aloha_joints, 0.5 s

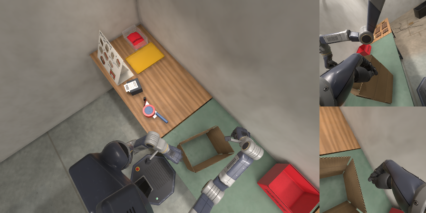R joints -2 61 -12 59 22 -88 -16, 655 -81 326, -7 -5 -100, 85 52 -9, 0, tips 12 58 118, 20 47 124, 3 48 124, -13 51 121, -27 53 109. L joints 45 13 -57 139 51 -102 -23, 287 31 326, 7 -21 -98, -34 91 -22, 0, tips 13 -55 120, 22 -45 123, 3 -52 126, -13 -51 122, -27 -53 109. Torso joints 702. Base. Camera 247 67 1266, 17 29 -94, 79 -61 -4
[0.783, 0.226, -1.003, 2.432, 0.883, -1.773, -0.402, 0.00, 0.013, -0.055, 0.120, 0.022, -0.045, 0.123, 0.003, -0.052, 0.126, -0.013, -0.051, 0.122, -0.027, -0.053, 0.109, -0.029, 1.069, -0.210, 1.028, 0.377, -1.540, -0.278, 0.00, 0.012, 0.058, 0.118, 0.020, 0.047, 0.124, 0.003, 0.048, 0.124, -0.013, 0.051, 0.121, -0.027, 0.053, 0.109, 0.702, 0.000, 0.000, 0.000]

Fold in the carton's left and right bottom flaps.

[0.860, -0.052, -1.041, 2.331, 0.677, -1.724, -0.720, 0.00, 0.019, -0.076, 0.107, 0.019, -0.032, 0.116, 0.005, -0.040, 0.120, -0.013, -0.051, 0.122, -0.027, -0.053, 0.109, -0.030, 0.934, -0.223, 1.112, 0.361, -1.491, -0.279, 0.00, 0.018, 0.068, 0.112, 0.019, 0.036, 0.119, 0.004, 0.043, 0.121, -0.013, 0.051, 0.121, -0.028, 0.053, 0.109, 0.702, 0.000, 0.000, 0.000]
